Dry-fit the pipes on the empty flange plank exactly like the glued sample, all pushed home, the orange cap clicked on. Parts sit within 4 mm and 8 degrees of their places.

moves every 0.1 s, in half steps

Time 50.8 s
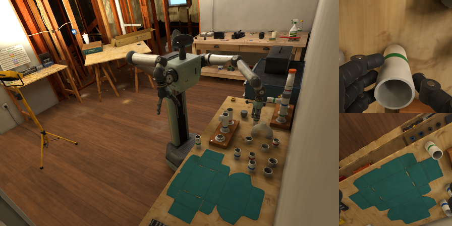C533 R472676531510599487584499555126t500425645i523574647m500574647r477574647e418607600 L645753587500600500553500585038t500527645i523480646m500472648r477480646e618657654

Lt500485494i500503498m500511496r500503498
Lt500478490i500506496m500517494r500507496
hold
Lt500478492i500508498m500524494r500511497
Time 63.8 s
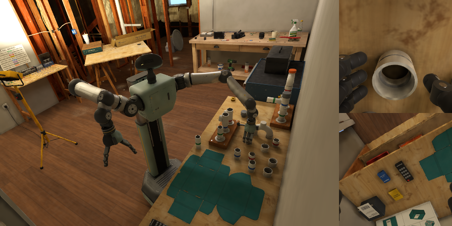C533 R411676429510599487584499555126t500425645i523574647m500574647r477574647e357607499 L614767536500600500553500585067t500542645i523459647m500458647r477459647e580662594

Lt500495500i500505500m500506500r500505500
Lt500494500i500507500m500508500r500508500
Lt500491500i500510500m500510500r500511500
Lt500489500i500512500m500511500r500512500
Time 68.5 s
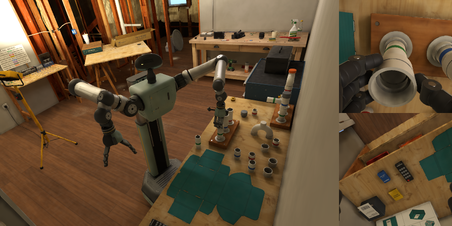C533 R411676429510599487584499555126t500425645i523574647m500574647r477574647e357607499 L561732544499600497553503585044t500529644i523477646m500467647r477475646e577639615

L501510502
L499510502
L499510502
L499508502i500509498m500523493r500511497
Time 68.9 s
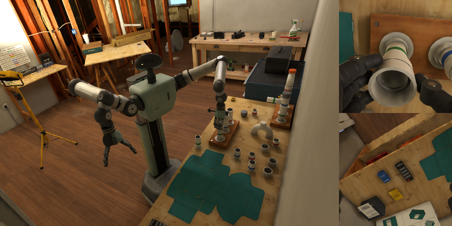C533 R411676429510599487584499555126t500425645i523574647m500574647r477574647e357607499 L561734544498600497553504585044t500529644i523477646m500467647r477475646e578641615

L501504502
hold
hold
hold
L501500502
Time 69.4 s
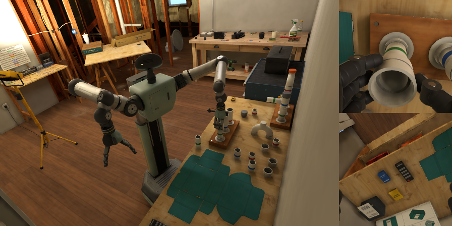C533 R411676429510599487584499555126t500425645i523574647m500574647r477574647e357607499 L561735544498600497553504585044t500529644i523477646m500467647r477475646e578641615

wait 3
Lt500483495i500506498m500516496r500507498
Lt500495499i500502500m500505499r500502500
Lt500501500i500499500m500499500r500499500
hold
Li500499500m500499500r500499500
Lt500501500i500499500r500499500
Lt500503500i500496500m500497500r500497500
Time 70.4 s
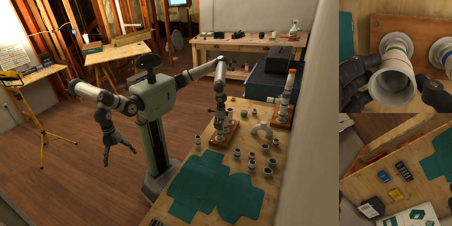C533 R411676429510599487584499555126t500425645i523574647m500574647r477574647e357607499 L562735544498600497553504585048t500531645i523475646m500465647r477473646e578641615

Lt500508500i500489500m500493500r500490500
Lt500508500i500488500r500488500
Lt500505500i500492500m500497499r500492500
Lm500500499r500497500
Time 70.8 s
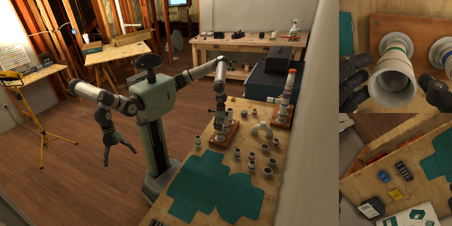C533 R411676429510599487584499555126t500425645i523574647m500574647r477574647e357607499 L562735544498600497553504585060t500537645i523465646m500460647r477465646e578641615

Lm500502500
L499492502t500503500i500497500m500499500r500498500
L499472502t500506500i500494500m500497500r500495500
L500446500m500497500e488470503
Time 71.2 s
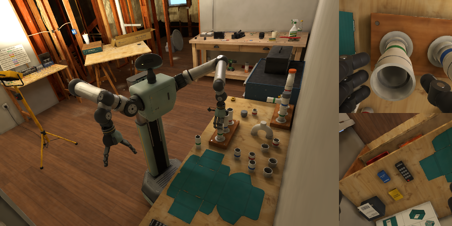C533 R411676429510599487584499555126t500425645i523574647m500574647r477574647e357607499 L562732544498600496553504585062t500540645i523462646m500460646r477462646e577640615

L501414496m500498500e476440503
L508400483502500499500t500498500i500502500m500503500r500502500e468428490
L521434448i500502500m500502500r500502500e473448449
L536486415502500499500t500490499i500505500m500505500r500505500e483476411
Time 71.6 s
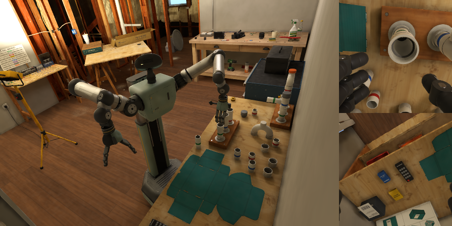C533 R411676430510599487584499555126t500425645i523574647m500574647r477574647e357607499 L564716539499600497553503585064t500541645i523460646m500460646r477460646e572628612

L543540402502500499500t500498500i500502500m500502500r500502500
L542574407t500495500i500503500m500504500r500503500
L541588411501500498500t500503500i500500501m500501500r500500501
L538588414
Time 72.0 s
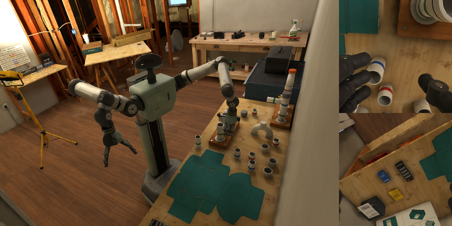C533 R411676429510599487584499555126t500425645i523574647m500574647r477574647e357607499 L575730516499600500553501585057t500537644i523462646m500463646r477463647e571633589

L535586417499500498500t500503500m500499500r500499500e481552397
L534578424e480562408
L527562440t500501501e483562428
L519544463e489548453
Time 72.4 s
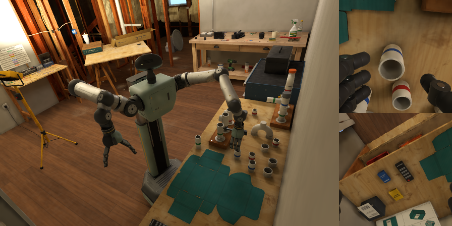C533 R411676429510599487584499555126t500425645i523574647m500574647r477574647e357607499 L581745501499600500553500585060t500540645i523462647m500462646r477462647e567645570

L510520483e493526477
hold
L499498504499500498500
L499498504
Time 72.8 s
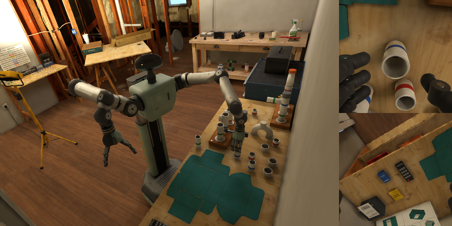C533 R411676429510599487584499555126t500425645i523574647m500574647r477574647e357607499 L582747499500600500553500585060t500540645i523462647m500462646r477462647e567648568

L499506502
L499528504
L500548506t500498500i500502500m500502500r500502500
L500556506t500497499m500501500r500501500
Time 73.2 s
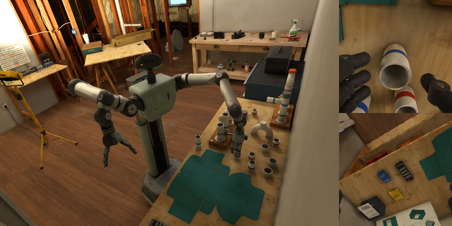C533 R411676429510599487584498555126t500425645i523574647m500574647r477574647e357607499 L582754500500600500553500585059t500540645i523462647m500463646r477462647e567651567

L499550504t500492499i500504499m500504500r500504500
L499528504t500497500i500503500m500503500r500503500
L499508504t500495500i500506500m500506500r500506500
Lt500494500i500508500m500508500r500508500
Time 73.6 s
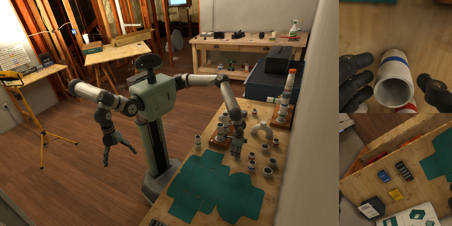C533 R411676429510599487584499555126t500425645i523574647m500574647r477574647e357607499 L582760500500600500553500585050t500534645i523467647m500467646r477467647e568655566

Lt500491500i500510500m500510500r500510500
Lt500489500i500512500m500511500r500512500
L501498502t500488500i500511500m500511500r500512500
Lt500494498i500502499m500503499r500501499
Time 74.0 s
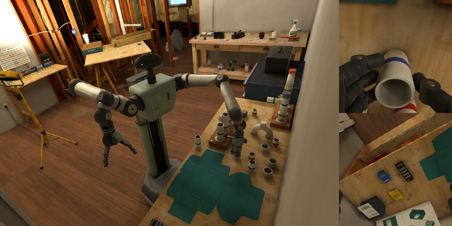C533 R411676429510599487584499555126t500425645i523574647m500574647r477574647e357607499 L582759500500600500553500585037t500527646i523479647m500473648r477479647e568655566

Lt500486495i500503498m500508497r500503498
Lt500478491i500506497m500514495r500506497
Li500507497m500516495
Lt500478492i500509498m500522494r500511497
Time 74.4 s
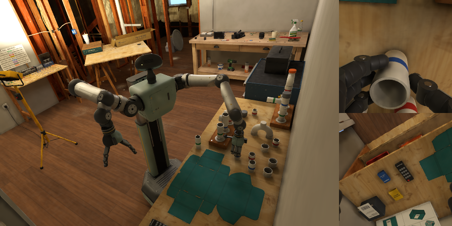C533 R411676429510599487584499555126t500425645i523574647m500574647r477574647e357607499 L582760500500600500553500585036t500523643i523484644m500470647r477479645e568655566

Lt500483494i500505499r500510497
Lt500487496i500501500m500521495r500508498
Lm500520495
L499492502r500507498
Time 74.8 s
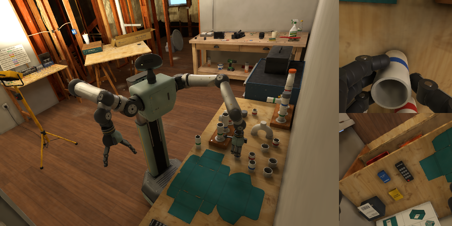C533 R411676429510599487584499555126t500425645i523574647m500574647r477574647e357607499 L582760500500600500553500585036t500524644i523484644m500471647r477480645e568655566

L499472502
L501444504
L501412504
L499386504498500501500e491438513
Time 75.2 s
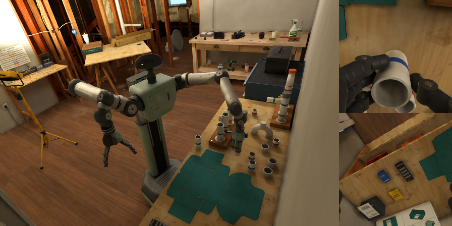C533 R411676429510599487584499555126t500425645i523574647m500574647r477574647e357607499 L582745500500600499553500585036t500524644i523484644m500471647r477480645e567649568

L499374504e485428515
L498370509t500483494i500502500m500520495r500507498e482430516
L489378526501500502500t500480493i500503499m500522494r500509498e485434529
L480386547499500502500t500478491i500504499m500523493r500510497e490426553
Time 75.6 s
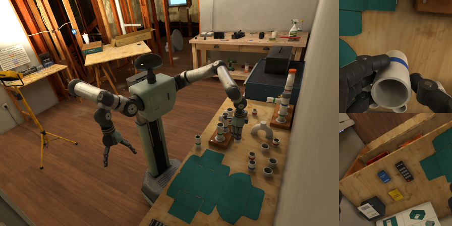C533 R411676429510599487584498555126t500425645i523574647m500574647r477574647e357607499 L581722502500600499553501585036t500524644i523485644m500471647r477480645e565634574

L471412579e504434586
L461444605499500502500e518458607
L455472619497500503500e528484619
L454494621e528502619
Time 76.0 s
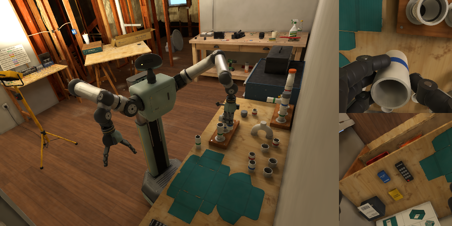C533 R411676429510599487584498555126t500425645i523574647m500574647r477574647e357607499 L572708521499600496553504585035t500523644i523485644m500471647r477480646e568624597

L453508618499500502500e514500615
L457514604499500502500e506502600
L467522574e507512567
L481526543e509516533
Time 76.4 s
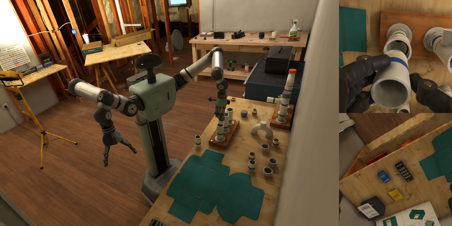C533 R411676430510599487584499555126t500425645i523574647m500574647r477574647e357607499 L563712544498600494553506584035t500523644i523485644m500471647r477480646e570625619

L493518519t500482494i500501500m500522494r500508498
Lt500486495i500499500m500520494r500506498
hold
Lm500520495
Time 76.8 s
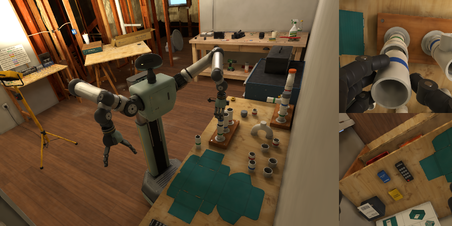C533 R411676429510599487584499555126t500425645i523574647m500574647r477574647e357607499 L562714545498600495553505585036t500524644i523484644m500471647r477480646e571626620

L499498502
L498504501
L496508499
L496510499
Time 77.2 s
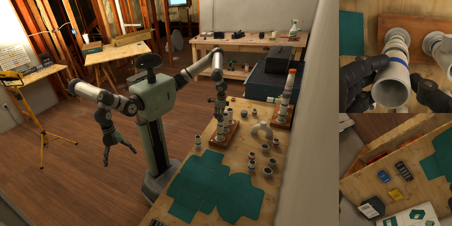C533 R411676429510599487584499555126t500425645i523574647m500574647r477574647e357607499 L562715544498600495553505585036t500524644i523484644m500471647r477480646e571627620

L498510501499500498500
L499510502
L499510504
L499510504
